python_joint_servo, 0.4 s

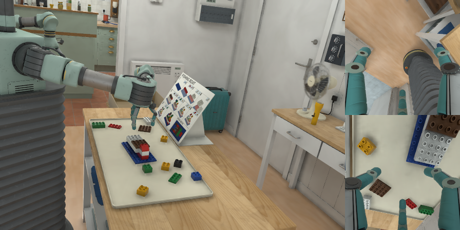R joints 74 53 -79 104 -135 111 53, 482 -299 88, 0 0 -100, -77 63 0, 104, tips 0 -60 147, 52 30 147, -51 30 147. L joints 105 72 -94 109 -124 122 -49, 417 408 229, 0 0 -100, 70 -71 0, 142, tips 0 82 147, 71 -41 147, -71 -41 147. Torso joints 362. Base. Camera -472 -1247 648, 73 58 -35, 65 -75 12
right.servo_j([1.300, 0.929, -1.375, 1.806, -2.357, 1.930, 0.921])
right.gripper.move(0.104)
right.move_thumb(0.000, -0.060, 0.147)
right.move_index(0.052, 0.030, 0.147)
right.move_middle(-0.051, 0.030, 0.147)
left.servo_j([1.835, 1.253, -1.632, 1.910, -2.162, 2.129, -0.856])
left.gripper.move(0.142)
left.move_thumb(0.000, 0.082, 0.147)
left.move_index(0.071, -0.041, 0.147)
left.move_middle(-0.071, -0.041, 0.147)
torso.move(0.362)
base.move(0.000, 0.000, 0.000)

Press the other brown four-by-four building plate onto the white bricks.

right.servo_j([1.308, 0.635, -1.371, 1.460, -2.411, 1.924, 1.053])
right.move_index(0.052, 0.030, 0.146)
right.move_middle(-0.052, 0.030, 0.147)
left.servo_j([1.835, 1.254, -1.632, 1.912, -2.161, 2.129, -0.856])
